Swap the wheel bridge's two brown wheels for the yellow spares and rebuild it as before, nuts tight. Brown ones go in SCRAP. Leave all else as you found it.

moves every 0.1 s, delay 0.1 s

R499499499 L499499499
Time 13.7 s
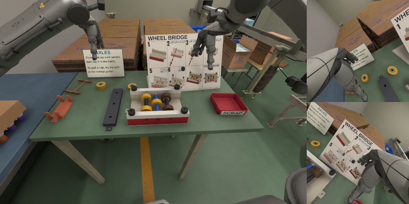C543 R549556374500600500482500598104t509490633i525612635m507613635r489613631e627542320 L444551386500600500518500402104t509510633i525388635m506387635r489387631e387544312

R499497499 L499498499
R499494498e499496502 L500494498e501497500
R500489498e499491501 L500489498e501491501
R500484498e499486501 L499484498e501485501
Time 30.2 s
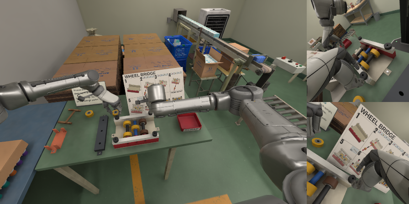C543 R497640385500600500483500598019t515526634i517575635m507547580r489543571e589582340 L446640375500600500401500516018t515474634i516426635m507453580r489457571e384561309

R502514499 L502514499e507508504
R501510499 L501510498e506508504
R500508499 L500508498
R500506498 L500506498
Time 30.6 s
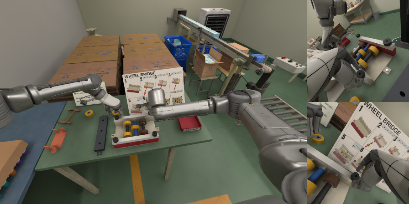C543 R497645384500600500482500598019t515526634i517575635m507547580r489543571e588585339 L446645375500600500401500516018t515474634i516426635m507453580r489457571e385563310

hold
hold
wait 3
R501499500
R502499500 L501499499
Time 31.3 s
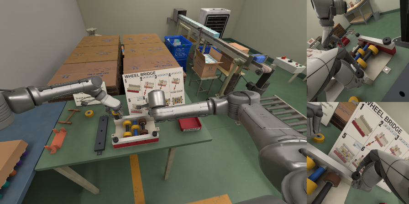C543 R497646384500600500482500598019t515526634i517575635m507547580r489543571e589586339 L446646375500600500401500516018t515474634i516426635m507453580r489457571e385564310

hold
hold
hold
Rt501503500i500498500 L500498499t501497500i500503500
R500499498t501505500i500496500 Lt501495500i500504500
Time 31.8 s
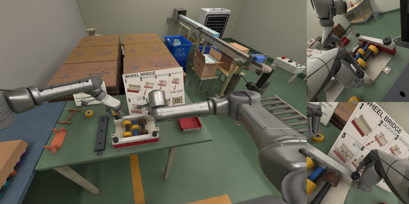C543 R497646385500600500482500598019t515526634i517575635m507547580r489543571e589586338 L446646375500600500401500516018t515474634i516426635m507453580r489457571e385564310

Li500504500
Rt501504500i500496500 L500499499t501496500i500504500
Rt500499500i500499500 Lt500500499i500501500
Rt501515496i502485496m500500498r500500498 Lt501484496i502516495m500500498r500500498
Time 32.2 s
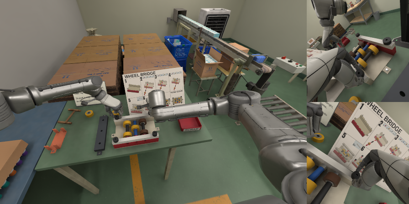C543 R497646384500600500482500598014t515530634i517572636m507547580r489543571e589586338 L446646375500600500401500516013t515470634i516429636m507453580r489457571e385564310

Rt503531488i504470488m500500496r500500497 Lt503469488i505531487m500500496r500500497
Rt505542480i507460480r500500497 Lt505458481i508540479r500500497
R500499499500495500500t505541480m500500497r500500497e502495501 L500499498500495500500t505460481m500500497r500500497
R499499499500487500500t505542480i508461480m500500497r500500497e506490501 L500499498500487500500t505459481i505540479m500500497r500500497
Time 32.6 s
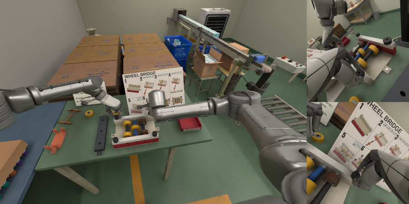C543 R497646384500600500480500598010t516533634i516569635m507547576r489543568e589585338 L446646375500600500401500513009t516468634i517431635m507453576r489456568e385563309

R499499499500477500500t505541480m500500497r500500497 L500499499500477500500t505459480m500500497r500500497
R499499499500467500500t505541480i508460479m500500497r500500497 L500499499500466500500t505459480m500500497r500500497e484481489
R499499499500463500500t505541480m500500497r500501497 L500499499501461500500t505460480i507539479m500500497r500499497
R499499499500468501500t505541480m500500497r500501497 L500499499501466500500t505460480m500500497r500499497
